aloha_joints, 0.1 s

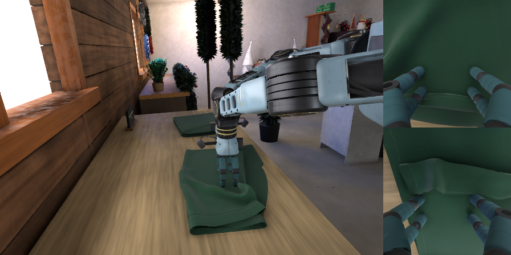R joints 80 48 -100 91 83 -73 -58, 502 -238 21, 0 0 -100, -22 98 0, 70, tips 18 -43 131, 19 43 131, -19 43 131, -19 -43 131. L joints 85 -2 -108 65 -88 71 -9, 481 -60 22, 1 0 -100, 22 -98 0, 70, tips 19 43 131, 19 -43 131, -19 -43 131, -19 43 131. Torso joints 684. Base. Camera 427 625 412, 21 -93 -31, -98 -20 -6
[1.477, -0.042, -1.885, 1.137, -1.539, 1.244, -0.159, 0.63, 0.019, 0.043, 0.131, 0.019, -0.043, 0.131, -0.019, -0.043, 0.131, -0.019, 0.043, 0.131, 1.402, 0.836, -1.737, 1.582, 1.447, -1.275, -1.020, 0.62, 0.018, -0.043, 0.131, 0.019, 0.043, 0.131, -0.019, 0.043, 0.131, -0.019, -0.043, 0.131, 0.684, 0.000, 0.000, 0.000]

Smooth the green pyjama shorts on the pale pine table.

[1.490, -0.020, -1.892, 1.236, -1.551, 1.239, -0.082, 0.63, 0.019, 0.043, 0.131, 0.019, -0.043, 0.131, -0.019, -0.043, 0.131, -0.019, 0.043, 0.131, 1.399, 0.906, -1.743, 1.675, 1.431, -1.275, -0.996, 0.63, 0.018, -0.043, 0.131, 0.019, 0.043, 0.131, -0.019, 0.043, 0.131, -0.019, -0.043, 0.131, 0.684, 0.000, 0.000, 0.000]
